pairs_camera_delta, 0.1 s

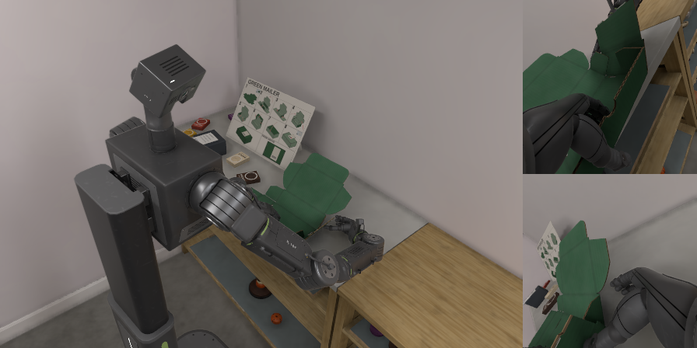R 249 172 1452, -84 -12 53, 54 -25 80, 81, tips 14 -7 103, 18 89 104, 4 89 105, -11 90 102, -24 88 86. L 18 191 1496, 4 82 57, -98 16 -15, 55, tips 14 -5 105, 18 -74 106, 3 -71 104, -10 -74 102, -24 -76 91. Base. Camera 1053, 0 -81 -59

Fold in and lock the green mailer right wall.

R: position x=+6 y=-6 z=+7 rotation rx=+1.0 ry=-3.1 rz=+0.0 thumb thumb_x=+1 thumb_y=+1 thumb_z=+0 index index_x=+0 index_y=+0 index_z=+0 middle middle_x=+1 middle_y=+0 middle_z=+1 ring ring_x=+0 ring_y=+0 ring_z=+0 little little_x=+0 little_y=+0 little_z=+0 | L: position x=-3 y=+0 z=+8 rotation rx=-0.8 ry=+6.2 rz=+5.9 grip=+2 thumb thumb_x=-2 thumb_y=-1 thumb_z=+0 index index_x=+0 index_y=+1 index_z=+0 middle middle_x=+1 middle_y=-6 middle_z=+2 ring ring_x=+0 ring_y=+0 ring_z=+0 | base forward=+0 left=+0 turn_left=+0.0
